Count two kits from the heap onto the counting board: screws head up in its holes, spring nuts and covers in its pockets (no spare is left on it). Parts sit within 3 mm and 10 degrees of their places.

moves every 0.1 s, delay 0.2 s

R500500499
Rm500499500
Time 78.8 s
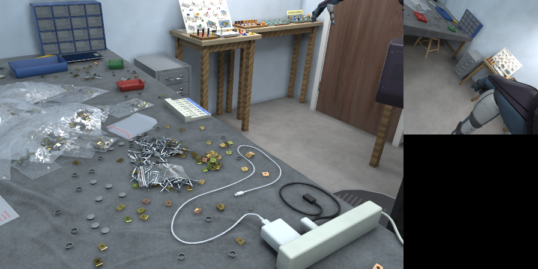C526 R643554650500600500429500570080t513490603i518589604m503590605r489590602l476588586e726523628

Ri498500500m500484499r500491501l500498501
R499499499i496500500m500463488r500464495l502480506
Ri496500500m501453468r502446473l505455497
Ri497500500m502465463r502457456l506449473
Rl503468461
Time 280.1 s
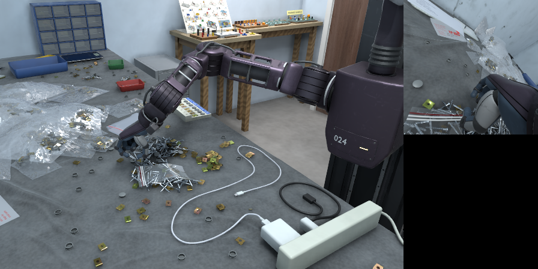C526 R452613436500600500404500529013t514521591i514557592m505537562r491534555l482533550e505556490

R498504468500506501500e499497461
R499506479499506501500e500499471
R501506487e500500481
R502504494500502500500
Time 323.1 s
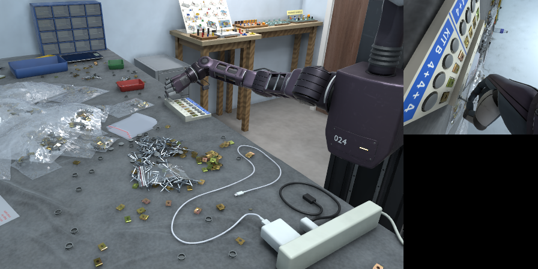C526 R465614570419553525470500405000t515533590i516545591m506538554r492536547l481535544e560594546

R497486498
hold
hold
hold
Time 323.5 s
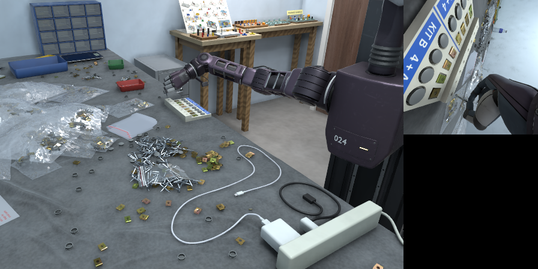C526 R464610570419553525470500405000t515533590i516545591m506538554r492536547l481535544e560592546

R501501499
R501503499
R502505499
R502505499
R503505499
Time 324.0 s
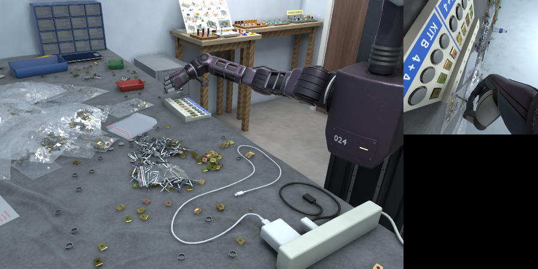C526 R464611570419553525470500405000t515533590i516545591m506538554r492536547l481535544e560593546

R502505499
R502506499
R502506498
R503505498
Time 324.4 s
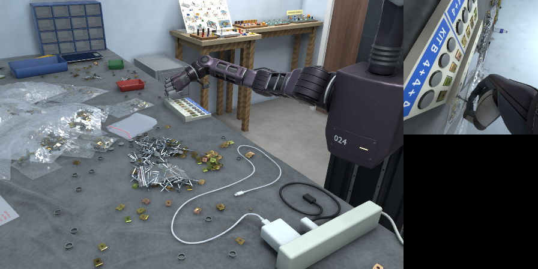C526 R465613570419553525470500405000t515533590i516545591m506538554r492536547l481535544e561594546

R504503498
R505503498
R504504498
R503505498
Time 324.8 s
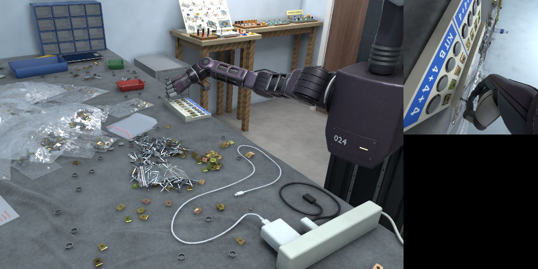C526 R466615570419553526470500405000t515533590i516545591m506538554r492536547l481535544e562596546

R501505498
R500504498
R500502499
Rt502503500r500500501
